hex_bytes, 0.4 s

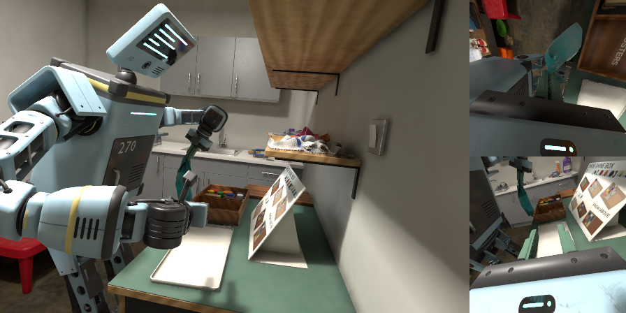R -90 238 646, 9 17 98, 100 -1 -9, 39. L -193 196 1133, -48 87 9, 82 48 -30, 3. Base. Camera 1259, 1 15 99, 100 -9 0

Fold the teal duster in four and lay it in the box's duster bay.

800800800800800800A578078287FB7EB8087FCFFF800800800
